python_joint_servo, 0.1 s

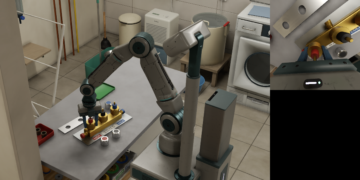R joints 4 24 23 118 -13 40 67, 476 114 68, 0 1 -100, -64 -76 0, 46. Torso joints 512. Base. Camera -637 1405 1387, 46 -70 -55, -84 -55 0
arm.servo_j([0.066, 0.423, 0.393, 2.061, -0.232, 0.703, 1.175])
arm.gripper.move(0.046)
torso.move(0.512)
base.move(0.000, 0.000, 0.000)

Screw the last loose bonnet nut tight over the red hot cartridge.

arm.servo_j([-0.058, 0.414, 0.247, 2.054, -0.148, 0.697, 1.660])
arm.gripper.move(0.036)
